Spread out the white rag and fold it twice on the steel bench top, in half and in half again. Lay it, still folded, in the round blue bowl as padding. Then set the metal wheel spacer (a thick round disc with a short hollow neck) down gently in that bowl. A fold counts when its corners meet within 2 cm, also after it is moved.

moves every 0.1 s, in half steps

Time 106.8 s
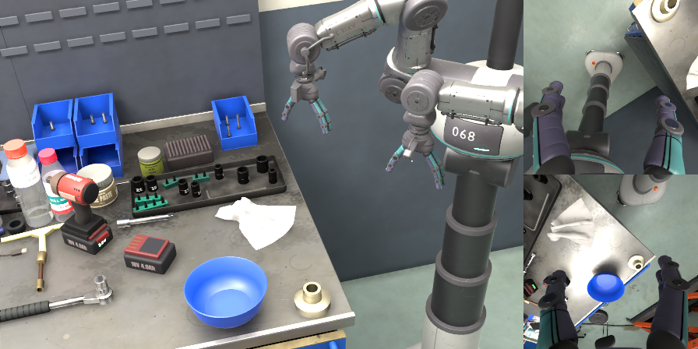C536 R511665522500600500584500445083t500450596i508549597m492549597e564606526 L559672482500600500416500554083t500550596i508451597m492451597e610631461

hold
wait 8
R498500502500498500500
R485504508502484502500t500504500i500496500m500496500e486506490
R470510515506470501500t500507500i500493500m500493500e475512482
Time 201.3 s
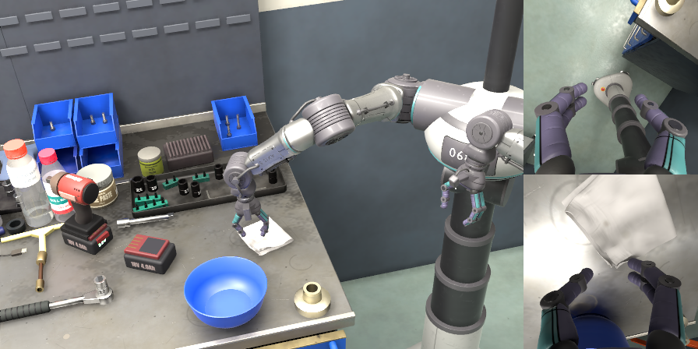C536 R479732518506600499600494505033t500477596i508522597m492522597e522659513 L578688473477597488441495580045t500529596i508473597m492472597e630660445

R501488504500486514500
R500496502
R500500502500498500500
hold
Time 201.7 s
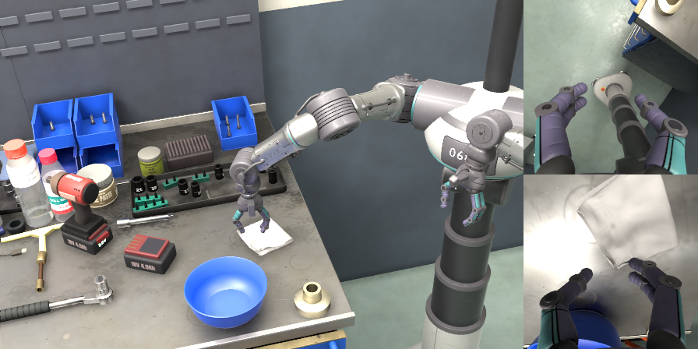C536 R478731518500600500599500512034t500477596i508522597m492522597e524656512 L578688473477597488441495580045t500529596i508473597m492472597e630660445

hold
R496502503508490501500t500499500i500501500m500501500
R493506505518480499500
R493508505522476499500
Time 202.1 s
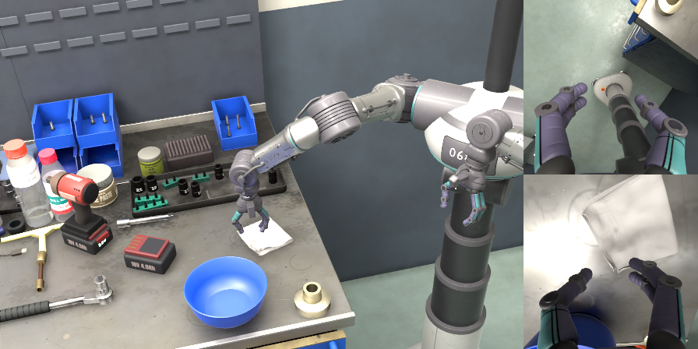C536 R478731519500600506598499520035t500476596i508523597m492522597e524658511 L578688473477597488441495580045t500529596i508473597m492472597e630660445

R493508505520474499500
R493510507520474499500
R493510507520474499500
R493514505520474501500
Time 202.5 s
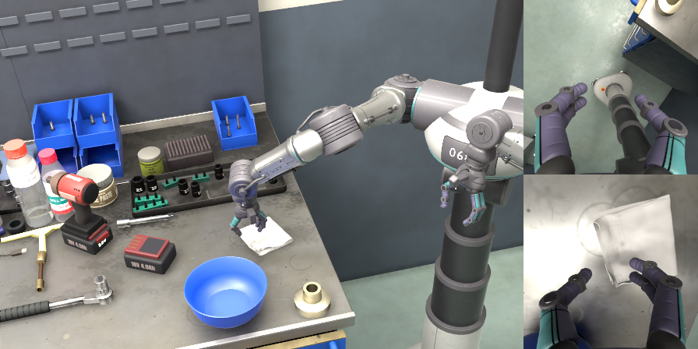C536 R476734521498598521592493538035t500476596i508523597m492523597e525664509 L578688473477597488441495580045t500529596i508473597m492472597e630660445

R493520505520476501500
R495526505516482499500
R497532505508488499500
R498534502504496499500
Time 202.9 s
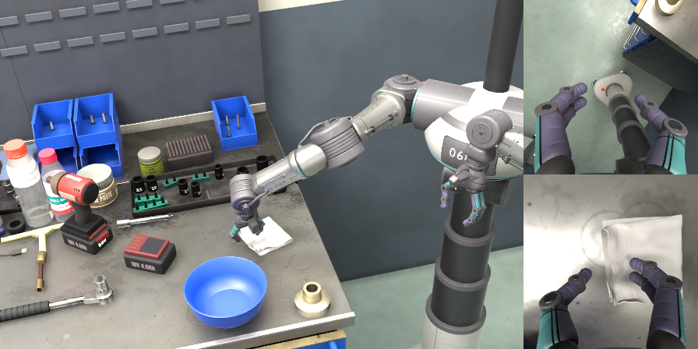C536 R475739522495595532586488549035t500476596i508523597m492523597e525670508 L578688473477597488441495580045t500529596i508473597m492472597e630660445

R500532500t500502500i500498500m500499500
R502520502502500498500t500503500m500498500
R505506503501500496500t500508498i500493499m500494499
R507504503503500493500t500514497i500489498m500489498
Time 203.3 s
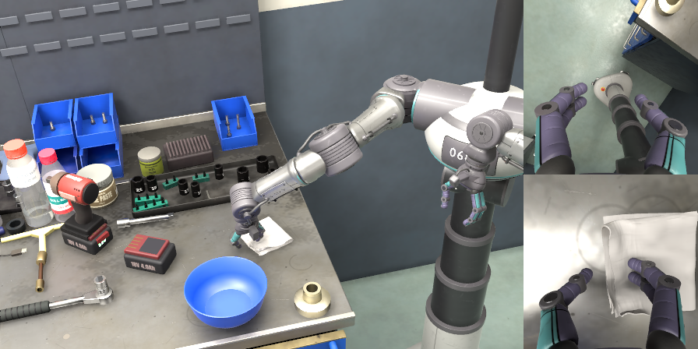C536 R475743522496594533586487549031t500478595i508520597m492521596e525674509 L578688473477597488441495580045t500529596i508473597m492472597e630660445

R505504503505500493500t500514497i500490498m500490498
R505502503505500493500t500514496i500489497m500488497
R505500503503500493500t500507498i500493498m500492498
R505500503503500493500t500505499i500494499m500493499
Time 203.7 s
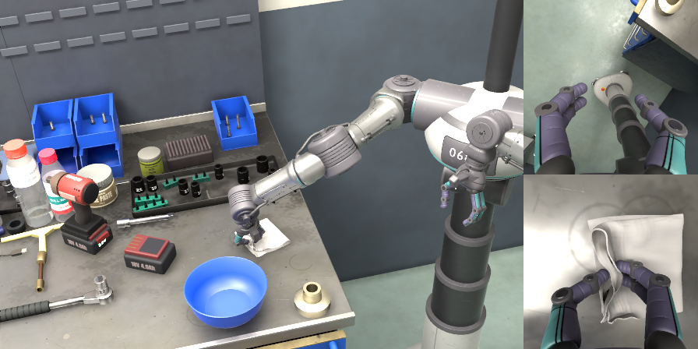C536 R476743523500593536585481549003t500494592i508508594m492509594e524675509 L578688473477597488441495580045t500529596i508473597m492472597e630660445

R505500503503500493500t500504500i500495500m500495500
R505498503503500493500t500504499i500495499
R505500503503500493500t500506498i500494498m500494499
R505500503503500493500t500507497i500493497m500494498
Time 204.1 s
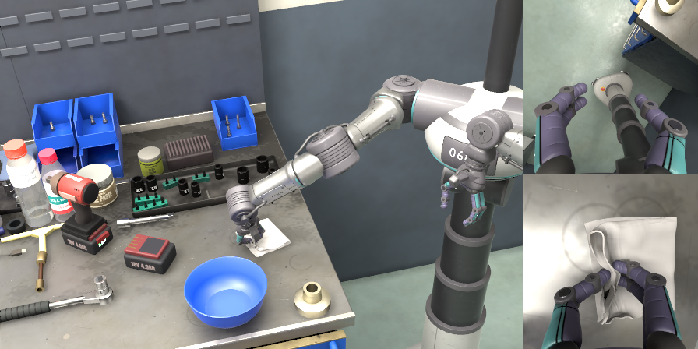C536 R477743523505592538584475548001t500495593i508507595m492506595e523676510 L578688473477597488441495580045t500529596i508473597m492472597e630660445

R502500502503500495500m500494498
R504500501505500495500t500508497i500492498m500493498
R505500503503500495500i500492497
R503500504501500496500t500509496m500492497
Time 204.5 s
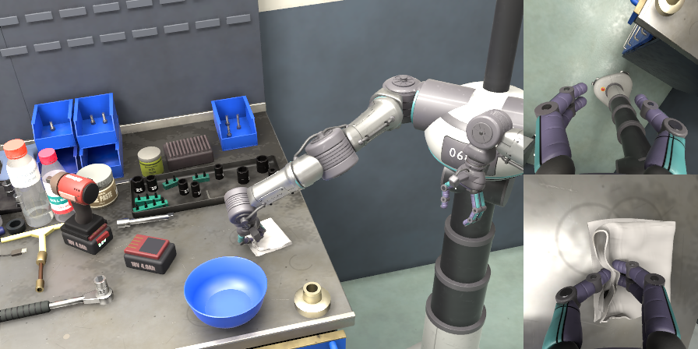C536 R478743524508591541583471548000t500495593i508507595m492506595e523677510 L578688473477597488441495580045t500529596i508473597m492472597e630660445

Rt500510495i500490496m500491496
hold
Rt500510495m500490496
Rt500511494i500489495
hold
Rt500512494m500489495
hold
Rt500510495i500490496m500490496
R498500498499500504500t500508496i500492497m500492497
R498500498495500509500t500507497i500493497m500493497
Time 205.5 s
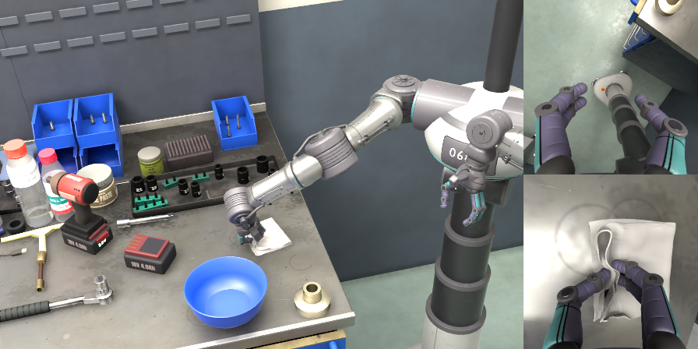C536 R478743524508591541583471548000t500495594i508506596m492506596e523677511 L578688473477597488441495580045t500529596i508473597m492472597e630660445

R496498499494500511500t500504498i500496498m500496498
R496498499494500511500t500498501i500500499m500500499
R495500497494500511500t500491502i500507501m500507501
R495498497494500511500t500494502i500504501m500504501
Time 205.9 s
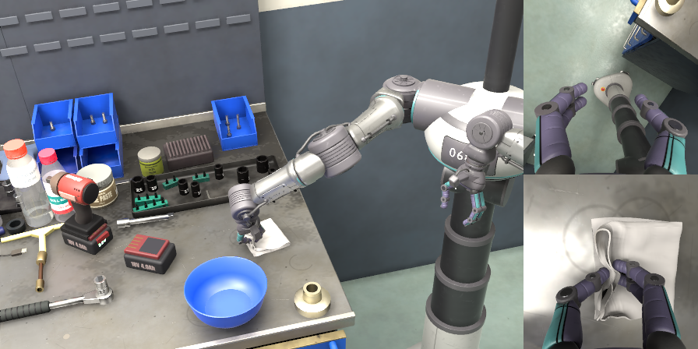C536 R477743523501593536585480549005t500492595i508508596m492508596e524675509 L578688473477597488441495580045t500529596i508473597m492472597e630660445

R496498499494500511500t500492501i500506501m500507501
R498498498494500511500t500497500i500502500m500504501
R498498498494500511500t500495500i500505500m500506500
R496498499494500511500t500494500i500507500m500509500
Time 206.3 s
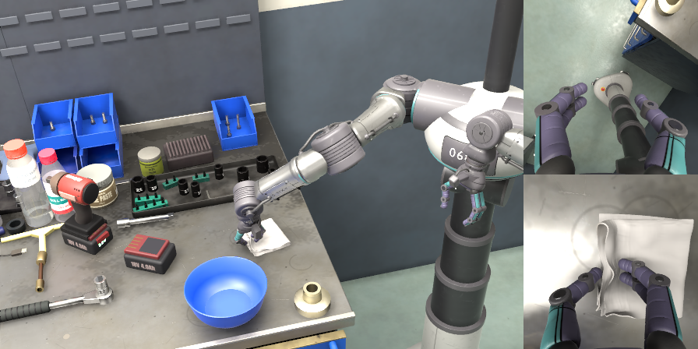C536 R476743522493595532586490550017t500486596i508513597m492514597e526672507 L578688473477597488441495580045t500529596i508473597m492472597e630660445

Rt500494500m500508500
R500500498500500500500
R500504498506500489500i500502500m500501500
R498508500511500478500t500502500i500499500m500498500
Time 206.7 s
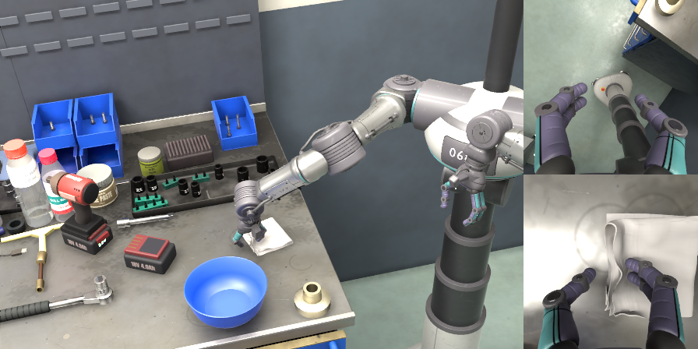C536 R475743522493594532586489549029t500480596i508519597m492521597e526673508 L578688473477597488441495580045t500529596i508473597m492472597e630660445

R500506502511500480500i500498500m500499500
R505506503508500487500t500507499i500494499m500495499
R507508505507500491500t500512497i500490497m500491498
R505506505507500491500t500511497i500490497m500491498
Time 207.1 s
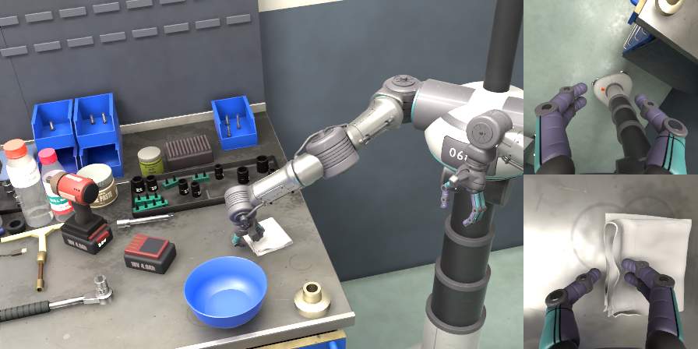C536 R476743522503593538584477549016t500487594i508514596m492516596e523677510 L578688473477597488441495580045t500529596i508473597m492472597e630660445

R505504503505500491500t500512495i500489496m500489497
R505500503505500491500t500509497i500492498m500491498
R505500503505500491500t500507498i500493498m500493498
R503500504505500493500t500506498i500493498m500494498
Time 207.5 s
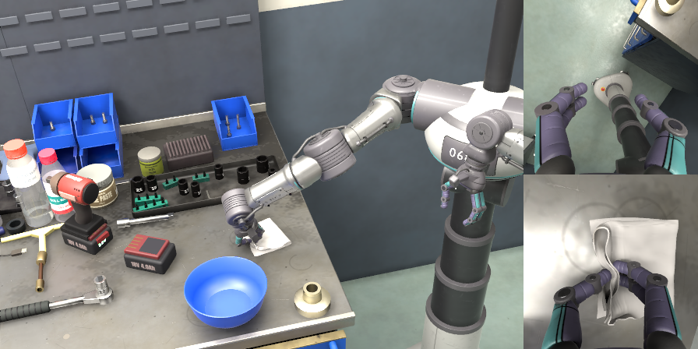C536 R477744523509591541583470548001t500495592i508507594m492508594e522679512 L578688473477597488441495580045t500529596i508473597m492472597e630660445

R502500502503500493500t500507497i500492497m500494498
R504500501503500493500t500508497i500491497m500493498
R504500501505500491500
R502500502505500493500t500509496i500490496m500492497
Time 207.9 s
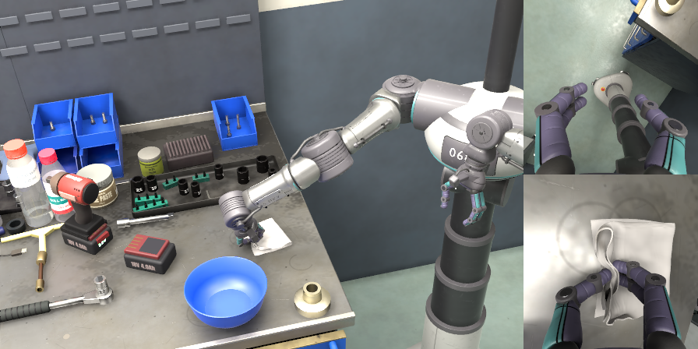C536 R477744523514589544581464547000t500496593i508507595m492508595e520681514 L578688473477597488441495580045t500529596i508473597m492472597e630660445

R502500502503500495500t500510495i500489496m500491497
hold
Rm500490496
Rt500511494i500488495
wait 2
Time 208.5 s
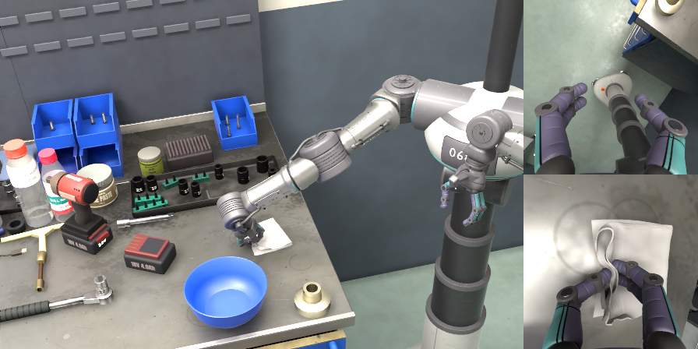C536 R478743523516588545580462546000t500496593i508506596m492507595e520682514 L578688473477597488441495580045t500529596i508473597m492472597e630660445

R503484504
R507468505
R509460505m500490496
R507462503
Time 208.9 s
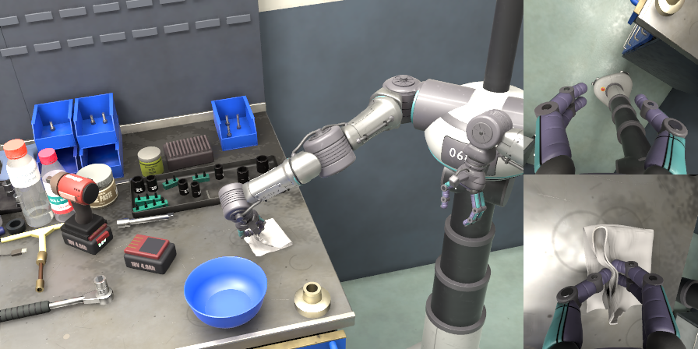C536 R479738524516588545580462546000t500496593i508506596m492507595e522677511 L578688473477597488441495580045t500529596i508473597m492472597e630660445

R504476501
R502490502
hold
hold
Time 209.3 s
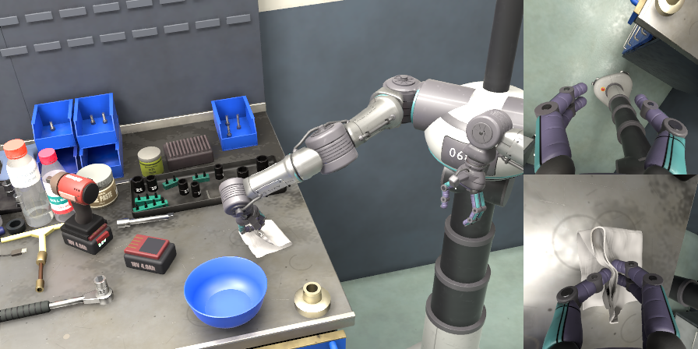C536 R479735524516588545580462546000t500495593i508506596m492507596e523674510 L578688473477597488441495580045t500529596i508473597m492472597e630660445

R496510490
R495520481
R495526483
R496526488
